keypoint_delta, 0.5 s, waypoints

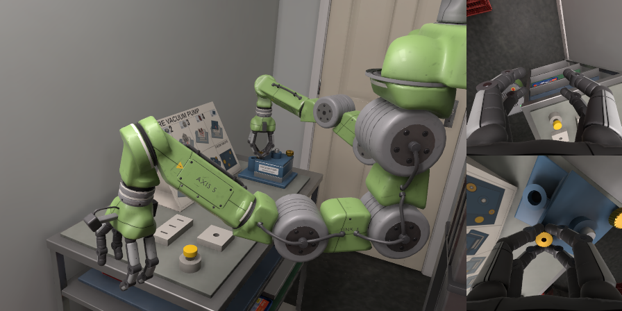R 132 522 1391, 0 100 0, 100 0 6, 0, tips 19 -7 145, 18 9 145, -18 5 145, -18 -5 145. L -184 467 601, -20 98 -1, -72 -14 68, 59, tips 18 38 147, 18 -38 147, -18 -38 147, -18 38 147. Base. Camera 644, 2 36 93, 100 -5 0

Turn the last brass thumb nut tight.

R499499500489499475512500525t499490502i500510502m500514502r500487502 L500500499496500504503501498t500500500i500500500m500500500r500500500 B500500500
